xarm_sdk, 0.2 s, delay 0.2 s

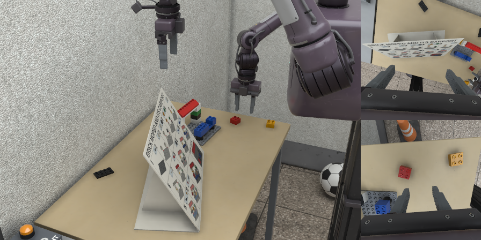R 281 -420 88, 0 0 -100, -98 18 0, 49. L 482 -11 446, 0 0 -100, 0 -100 0, 110. Base. Camera 183 1153 902, 20 -85 -48, -98 -22 -1
right.set_servo_cartesian([281.1, -419.7, 87.8, -179.9, 0.1, -100.6])
right.set_gripper_position(375)
left.set_servo_cartesian([482.1, -11.4, 446.0, -179.9, 0.1, 0.0])
left.set_gripper_position(850)
base.move(0.0, 0.0, 0.0)

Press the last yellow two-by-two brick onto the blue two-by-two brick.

right.set_servo_cartesian([193.2, -447.0, 70.4, -179.9, 0.1, -95.4])
left.set_servo_cartesian([482.8, -11.2, 445.5, -179.8, 0.2, 0.0])
base.move(-0.1, 0.0, 0.0)
